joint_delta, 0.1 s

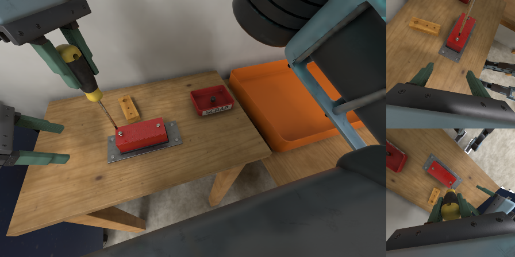R joints 141 -7 -81 64 108 -106 -158, 475 91 239, -3 -1 -100, -79 61 2, 31. L joints 137 69 -102 123 111 -58 -24, 450 205 108, 15 -55 -82, -96 -26 0, 80. Torso joints 367. Base. Camera 198 -22 399, 56 -17 -81, -30 -96 0

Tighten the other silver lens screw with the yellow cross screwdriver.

R494503499508496505501469 B500500500
